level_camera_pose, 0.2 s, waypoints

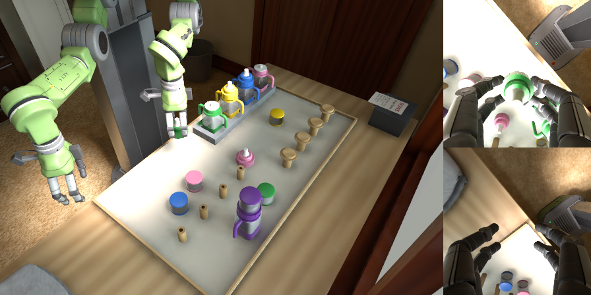R -374 638 477, 0 100 0, -23 0 97, 60, tips 19 -38 147, 18 38 146, -18 38 146, -18 -38 146. L -132 638 698, 0 100 -1, -10 1 99, 42, tips 19 29 146, 18 -29 146, -18 -28 146, -18 28 146. Base. Camera 760, 0 72 69, 100 0 0
R407659369500600500477500597060t500500500i500500500m500500500r500500500 L467660425500600499490501599042t500500500i500500500m500500500r500500500 B500500500

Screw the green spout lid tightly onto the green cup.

R407659369500600500477500597061i500501500r500499500 L473652431500600500474500597028t500488496i500519494m500518494r500483494
